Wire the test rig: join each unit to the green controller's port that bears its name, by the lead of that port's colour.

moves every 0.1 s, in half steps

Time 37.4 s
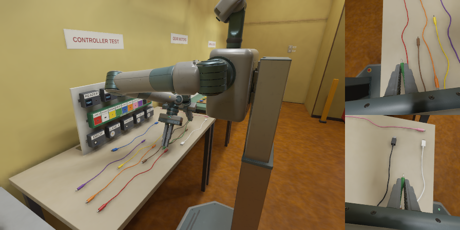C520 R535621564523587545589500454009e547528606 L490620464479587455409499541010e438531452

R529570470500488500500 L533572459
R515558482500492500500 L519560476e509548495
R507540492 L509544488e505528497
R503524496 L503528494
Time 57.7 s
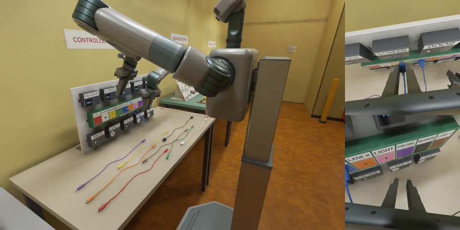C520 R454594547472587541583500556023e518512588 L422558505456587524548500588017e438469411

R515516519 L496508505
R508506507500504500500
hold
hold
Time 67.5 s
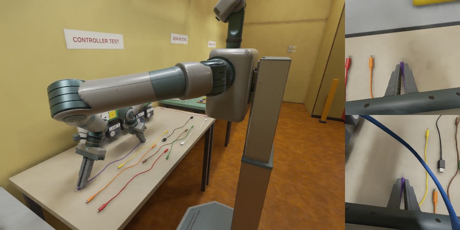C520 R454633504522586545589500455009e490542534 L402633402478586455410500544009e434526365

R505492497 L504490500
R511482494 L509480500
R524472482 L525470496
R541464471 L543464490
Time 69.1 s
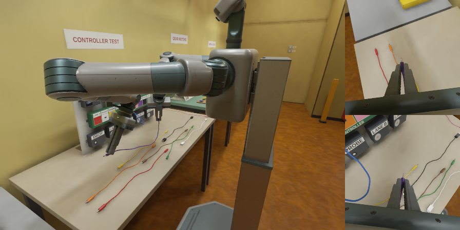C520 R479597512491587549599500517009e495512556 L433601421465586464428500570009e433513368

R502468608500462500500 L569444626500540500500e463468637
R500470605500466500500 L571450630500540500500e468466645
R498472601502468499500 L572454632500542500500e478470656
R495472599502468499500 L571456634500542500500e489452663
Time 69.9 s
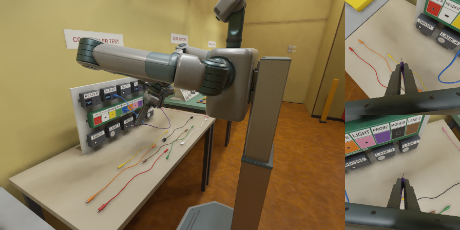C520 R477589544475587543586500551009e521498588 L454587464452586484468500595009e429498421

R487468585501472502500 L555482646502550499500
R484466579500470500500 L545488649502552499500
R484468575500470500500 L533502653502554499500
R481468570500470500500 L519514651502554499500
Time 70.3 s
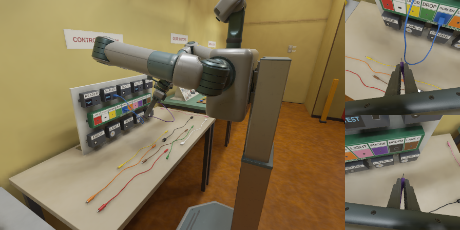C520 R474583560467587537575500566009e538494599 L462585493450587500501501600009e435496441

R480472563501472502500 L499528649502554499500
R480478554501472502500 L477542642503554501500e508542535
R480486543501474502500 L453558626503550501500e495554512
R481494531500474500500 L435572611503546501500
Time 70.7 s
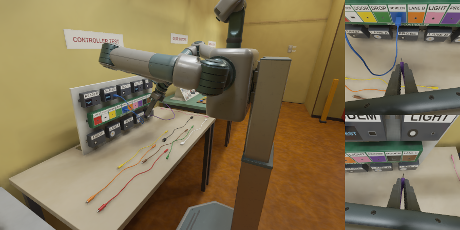C520 R471580569461586531563500578009e551493606 L459593517452587515531501595009e437502449

R482506521500476500500 L421582589503538501500
R484516513500478500500 L416588571503532501500
R489524506501482502500 L418588554503522501500
R494526501501486502500 L425582541
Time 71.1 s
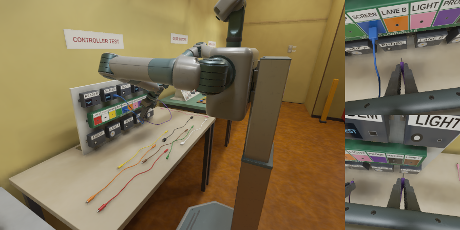C520 R468582572458587527554500584009e555495608 L447606529456587523546500589009e436512449

R498526496500488500500 L438570529
R500522496500492500500 L451556520
R502516495500494500500 L466538509
L480522504500500500500
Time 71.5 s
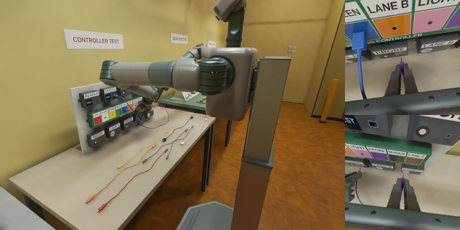C520 R468587572456586524549500587009e556498609 L438617534456587524548500588009e436519449

R503502496500498500500 L490512499
L496504497
hold
R501498497
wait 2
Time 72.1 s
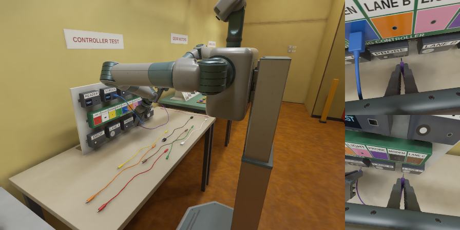C520 R468587572456586524548500588009e556498609 L437618534456587524548500588009e436520449

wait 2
R499496494 L499498494
hold
L499498494
hold
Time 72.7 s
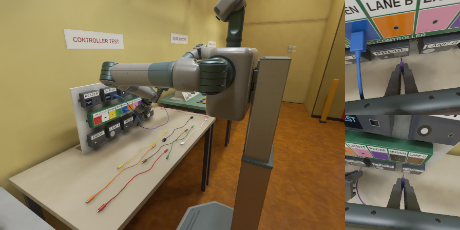C520 R467587571456586524548500588009e555498609 L437618534456587524548500588009e436520449

R501498497
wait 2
L499498498
L496498500
L492500502
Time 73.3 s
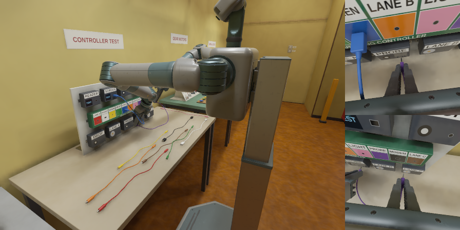C520 R467587571456586524548500588009e555498609 L437618534456587524548500588009e436520449

L491500505501502502500
L489498506
L487498505
L483498507502500499500
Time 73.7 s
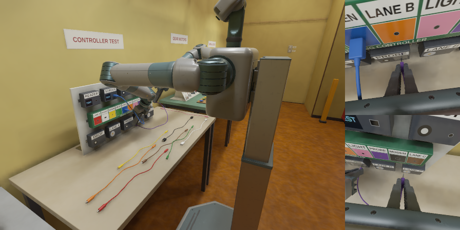C520 R467587571456586524548500588009e555498609 L434618535456586524549500587009e436521449

L480498509
L474498512
L471498514
L471496514
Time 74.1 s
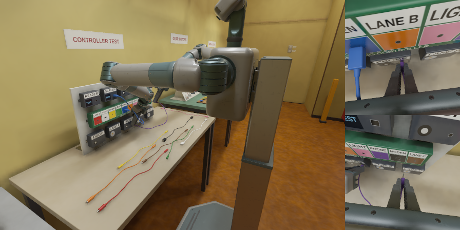C520 R468587571456586524548500588009e555498609 L432618537458587524548500587009e436521449

L473496513
L474496512
hold
L485496506
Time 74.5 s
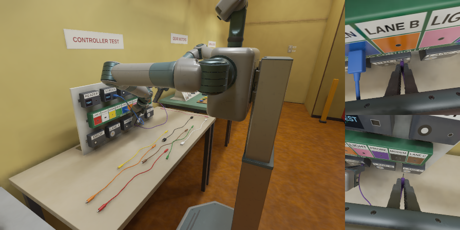C520 R468587571456586524548500588009e555499609 L432618537459588523548500587009e436521449

L496496500
L501496497
L506496494
L506496494
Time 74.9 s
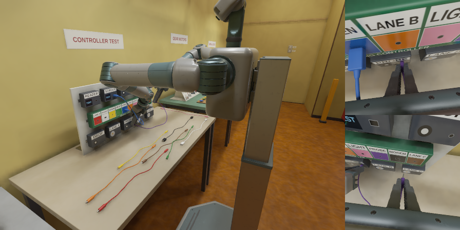C520 R467588572456587524548500588009e555499609 L432618537457587524548500588009e436521449

hold
hold
hold
hold
L503496496
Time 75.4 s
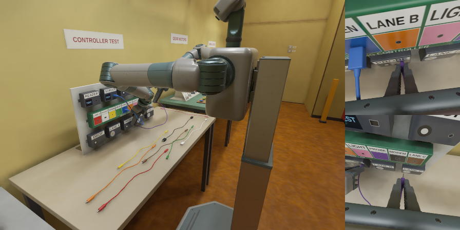C520 R467587572456586524548500588009e556498609 L432618537456586525549499587009e436521449

hold
hold
hold
L503498496500500500514
hold
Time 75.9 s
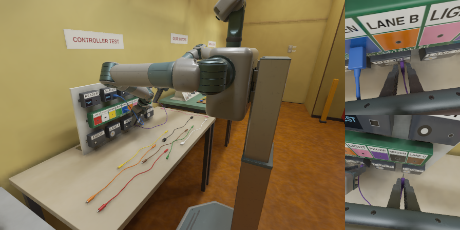C520 R467587571456586524548500588009e556498609 L432618537456586525549499587023e436521448

hold
L501498497
R501498497 L501498497
R501494497 L508492493
R503490496 L517482489
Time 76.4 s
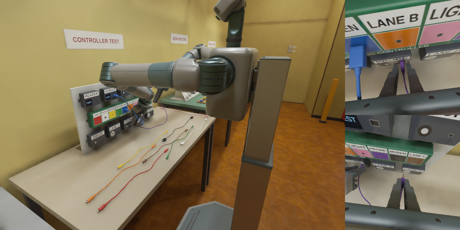C520 R467587571456587524548500588009e556498609 L432618536456586525549500587023e436521448

R502480495 L531464481
R502472495 L543448474
R498464492 L555432468500498500500
R495460491 L564422463498496501500
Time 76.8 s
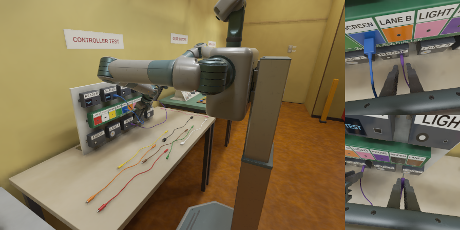C520 R467583571456586524548500588009e556496609 L438611533456586525548499587023e435516447

R493458488 L574416453498490501500
R491458487 L581416440500482500500
R488460482 L586422423500472500500
R484464479 L588430406499464498500
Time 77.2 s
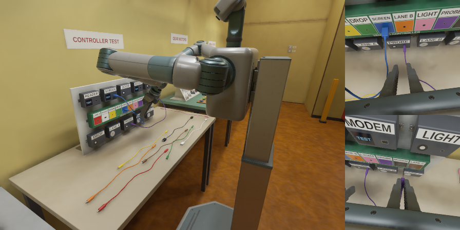C520 R465576569456587524548501588009e555492608 L453595522453586520538499592023e435507447

R479468475 L580446388497456499500e508468511
R477474474 L570462373497450499500
R475480470 L552480358498446501500
R475488470 L534492349498444501500
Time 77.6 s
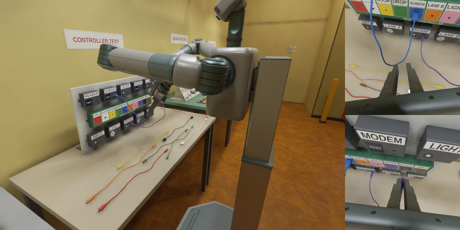C520 R461572565456587524548500588009e551489605 L464589501450586506511499599023e436503447

R473494471 L511506346498442501500e482490459
R476502472e462496480 L493516345499442498500e481486440
R478508476 L474524348499446498500e473494417
R481512478 L463530349497448499500
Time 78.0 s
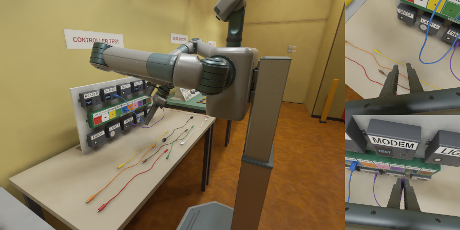C520 R457573561456587524548500588009e545488602 L462592476451587490479499598023e433502439

R483516482 L453536355497452499500
R486518483 L446540359498454501500
R488520486 L441540363500456500500
R491522487 L438540365500458500500e488526349
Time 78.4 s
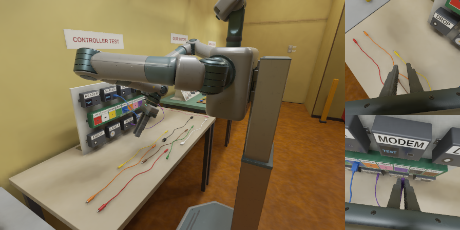C520 R454576559456587524548500588009e540490600 L452599452456587477454500589023e427507417

R492526490 L437542368500462500500e498522346
R495526491 L436542371498464501500e505520347
R494526494 L436542371498464501500e515520353
R495524496502500499500 L437542373498464501500e523518358
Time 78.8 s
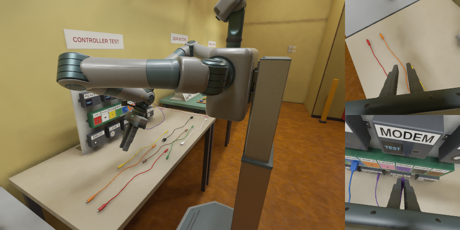C520 R453581557456587524548500588009e538493599 L441606430462587468436500577023e427510390

R496524497 L437544373500466500500e532518359
R497522499 L439544372500466500500e542534356
R498520501 L441544371501468502500e549538357
R496516502e493514499 L442544370501468502500e558542368
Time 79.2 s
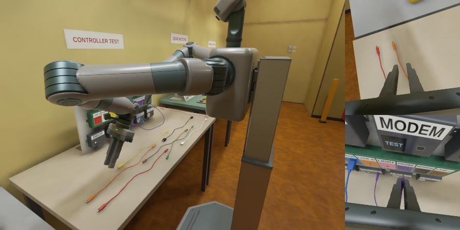C520 R452585557456587525548499588009e536496599 L430615409469587461422500562023e434515365

R496514505e492512498 L445542375499470503500e557540380
R494512506 L448538380498472501500
R494510506 L459532399498478501500
R496506505 L469522426501484502500
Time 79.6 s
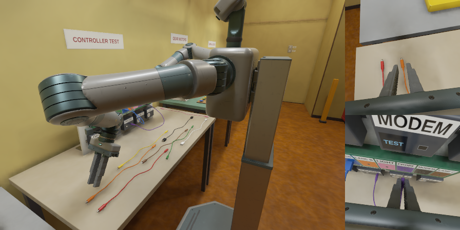C520 R450587558456587525548499588009e535497598 L421621389476587456413501549023e443520347

L483512457
hold
L499500494498498501500
L502498499
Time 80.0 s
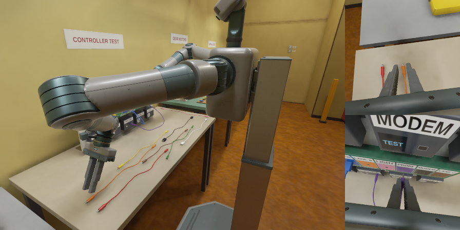C520 R450588558456587525548499588009e535498598 L419623385477587456412500547023e446521343

hold
hold
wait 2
R504498503 L503496505
R505500504 L504496507
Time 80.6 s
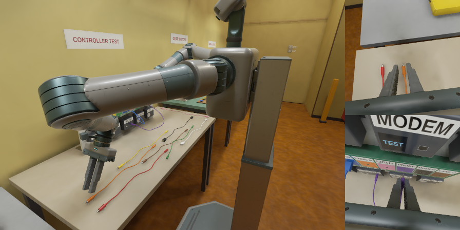C520 R450588558456587525548499588009e535498598 L419623385477586455411500546023e446521343

hold
hold
hold
hold
R501496502
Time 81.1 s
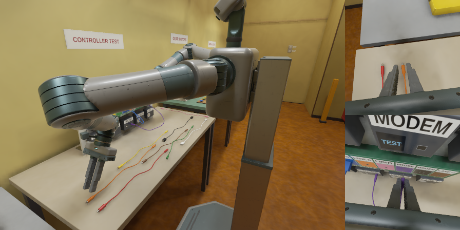C520 R450588559456587525548499588009e535498599 L420622386477586455411500546023e445521344

R497496504498500501500
R492496507
R490498508
R490498508
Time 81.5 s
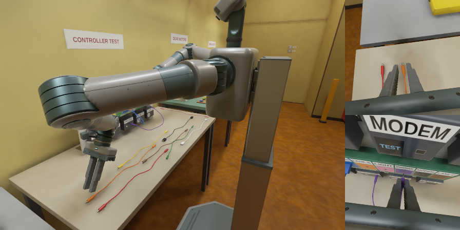C520 R449588560456587524548500588009e535498599 L420622386477586455411500546023e445521344

R489498508
R485498510
R482498512
R478498514
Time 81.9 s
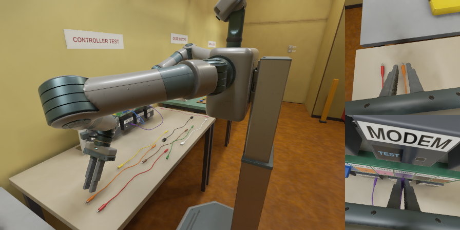C520 R446588561457587524548500588009e534498598 L420622386477586455411500546023e445521344

R476498515
R475498516
R477498517
R479496516
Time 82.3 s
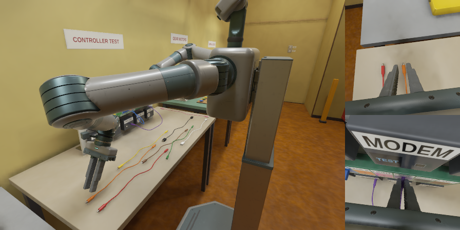C520 R445588562458588523548500588009e533498598 L420622386477586455411500546023e445521344

R481496515
R490496510
R500496504
R505496502
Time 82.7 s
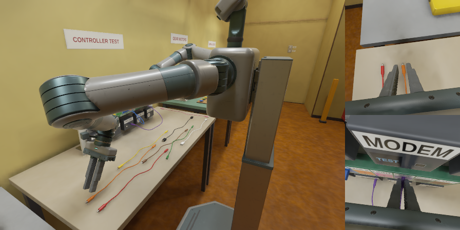C520 R445588562458588523548500588009e533498598 L420622386477586455411500546023e445521344

R510496497
hold
hold
R508496498
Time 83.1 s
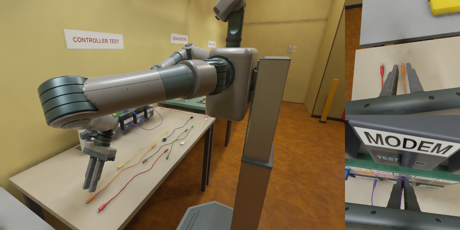C520 R445588562456587524548500588009e534499598 L419623386477586455411500546023e445521344

hold
hold
R504498500
R504498500500500500500
hold
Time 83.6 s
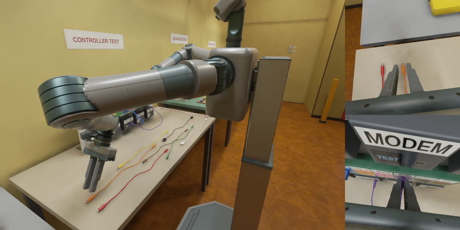C520 R445588562456586524548500588009e534499598 L420622386477586455411500546023e445521344

hold
R503498501
hold
hold
hold
R503498501500500500514
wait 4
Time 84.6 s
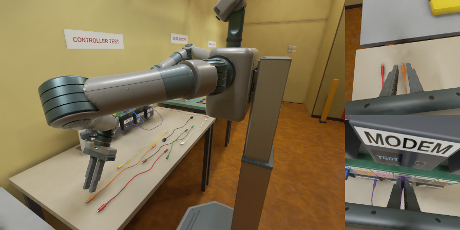C520 R445588562456586524548500588009e534499598 L420622386477586455411500546023e445521344

hold
R506496499
R514490497
R526478488500502500500
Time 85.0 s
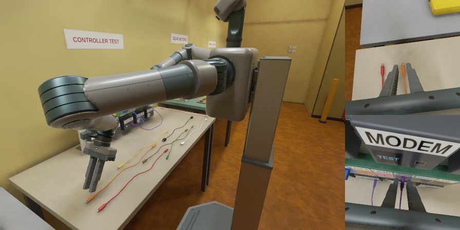C520 R445587561456586524548500588023e534498598 L420623386477586455411500546023e445521344

R540462478500506500500
R551454461500514500500
R559462438500528500500
R562484414499544498500
